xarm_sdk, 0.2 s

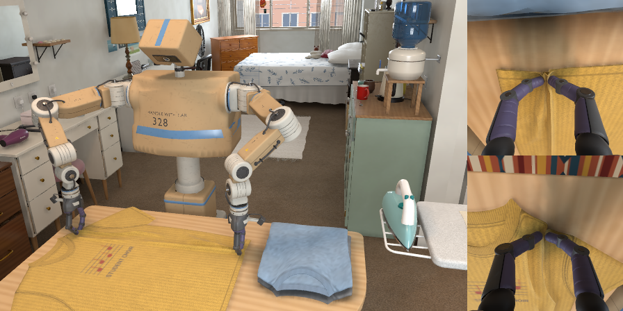R 378 -312 15, 0 0 -100, -100 0 0, 3, tips 0 -12 143, 0 8 143. L 380 312 15, 0 0 -100, 100 0 0, 5, tips 0 12 144, 0 -9 144. Base. Camera 1523 600 831, -90 -24 -37, -24 97 -3
right.set_servo_cartesian([378.1, -311.5, 14.6, 180.0, 0.0, -90.3])
right.set_gripper_position(21)
right.move_thumb(0.0, -12.3, 143.3)
right.move_index(0.0, 7.5, 143.0)
left.set_servo_cartesian([380.0, 312.2, 15.3, -179.8, 0.1, 89.9])
left.set_gripper_position(34)
left.move_thumb(0.0, 12.3, 143.8)
left.move_index(0.0, -9.3, 143.5)
base.move(0.0, 0.0, 0.0)

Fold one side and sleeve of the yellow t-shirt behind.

right.set_servo_cartesian([377.9, -311.6, 13.8, 179.9, 0.0, -90.3])
right.set_gripper_position(0)
right.move_thumb(0.0, 10.7, 132.6)
right.move_index(0.0, -21.3, 125.5)
left.set_servo_cartesian([380.1, 312.3, 14.5, -179.8, 0.1, 89.9])
left.set_gripper_position(0)
left.move_thumb(0.0, -11.3, 132.3)
left.move_index(0.0, 21.7, 125.8)
base.move(0.2, -0.1, 0.0)
